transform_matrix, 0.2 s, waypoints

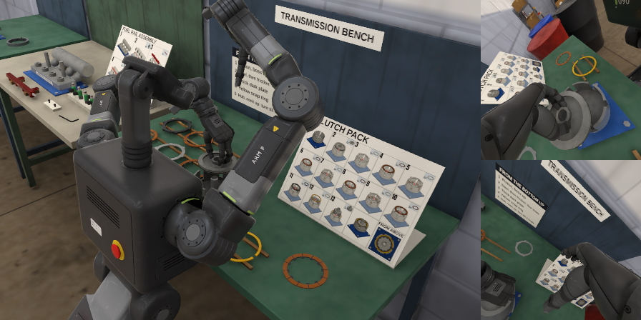R 435 48 1272, -1 0 -100, 100 0 -1, 96, tips 15 -12 123, 21 106 124, 4 106 125, -13 107 122, -28 104 102. L 365 127 997, -1 0 -100, -6 100 0, 30, tips 15 -23 124, 25 -67 125, 7 -69 126, -10 -43 56, -22 -42 51. Base. Camera -355 -711 1713, 59 60 -55, 72 -69 2
right matrix: 0.000 1.000 -0.005 0.435 1.000 0.000 -0.002 0.048 -0.002 -0.005 -1.000 1.272; gripper: 0.096; thumb: 0.015 -0.012 0.123; index: 0.021 0.106 0.124; middle: 0.004 0.106 0.125; ring: -0.013 0.107 0.122; little: -0.028 0.104 0.102
left matrix: -0.998 -0.056 -0.006 0.365 -0.056 0.998 -0.005 0.127 0.006 -0.005 -1.000 0.997; gripper: 0.030; thumb: 0.015 -0.023 0.124; index: 0.025 -0.067 0.125; middle: 0.007 -0.069 0.126; ring: -0.010 -0.043 0.056; little: -0.022 -0.042 0.051
base: 0.000 0.000 0.000

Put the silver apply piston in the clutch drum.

right matrix: 0.000 1.000 -0.002 0.435 1.000 0.000 0.000 0.049 0.000 -0.002 -1.000 1.272
left matrix: -0.997 0.074 -0.007 0.341 0.074 0.997 -0.005 0.109 0.007 -0.006 -1.000 0.997; gripper: 0.016; thumb: 0.016 -0.040 0.120; index: 0.023 -0.059 0.124; middle: 0.006 -0.061 0.123; little: -0.021 -0.041 0.051
base: -0.001 0.000 0.000
